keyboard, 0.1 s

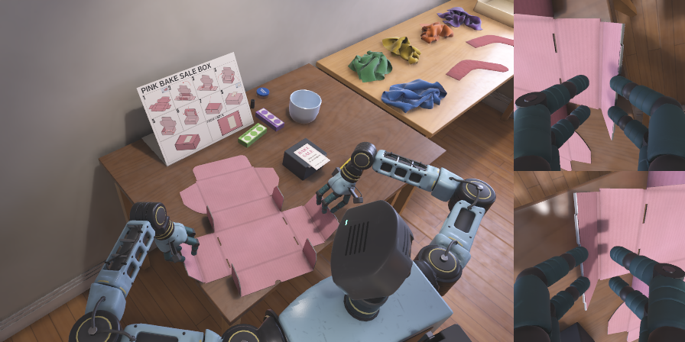R 295 1006 794, -33 93 -13, -86 -36 -36, 21, tips 18 -19 131, 19 18 131, -19 18 131, -19 -19 131. L -138 1005 610, 33 93 15, -86 36 -37, 20, tips 18 18 131, 19 -18 131, -19 -18 131, -19 17 131. Base. Camera 1093, 5 73 68, 100 -7 0

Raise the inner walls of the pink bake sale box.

R> a9 r1 s4 x8 thumb 1 2 -1 ring 0 1 -1 L> d9 r1 w4 x6
